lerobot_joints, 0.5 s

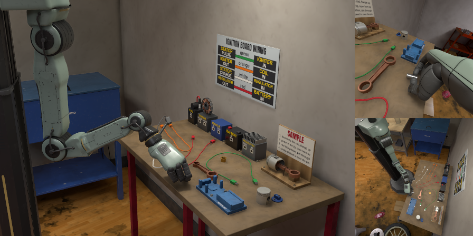R joints 22 -9 126 -16 -77 53, 496 -195 6, 35 10 -93, 35 -94 3, 1, tips 22 42 128, 24 69 130, 8 53 78, -13 50 71. Torso joints 564. Base. Camera 217 -1505 734, 18 92 -35, 98 -19 0
{"j1.pos": 21.6, "j2.pos": -8.7, "j3.pos": 125.9, "j4.pos": -16.1, "j5.pos": -76.7, "j6.pos": 52.7, "grip.pos": 1, "thumb_x.pos": 22.4, "thumb_y.pos": 41.5, "thumb_z.pos": 128.1, "index_x.pos": 24.4, "index_y.pos": 69.1, "index_z.pos": 130.3, "middle_x.pos": 8.3, "middle_y.pos": 53.4, "middle_z.pos": 78.4, "ring_x.pos": -13.4, "ring_y.pos": 49.6, "ring_z.pos": 70.6, "t1.pos": 564.4, "forward.pos": 0.0, "left.pos": 0.0, "turn_left.pos": 0.0}

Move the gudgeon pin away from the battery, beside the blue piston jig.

{"j1.pos": 14.5, "j2.pos": -0.1, "j3.pos": 122.0, "j4.pos": -28.3, "j5.pos": -92.7, "j6.pos": 43.4, "grip.pos": 0, "thumb_x.pos": 22.4, "thumb_y.pos": 43.2, "thumb_z.pos": 128.0, "index_x.pos": 24.4, "index_y.pos": 67.1, "index_z.pos": 130.3, "middle_x.pos": 8.3, "middle_y.pos": 52.4, "middle_z.pos": 81.4, "ring_x.pos": -13.5, "ring_y.pos": 50.0, "ring_z.pos": 72.7, "t1.pos": 564.4, "forward.pos": 0.0, "left.pos": 0.0, "turn_left.pos": 0.0}
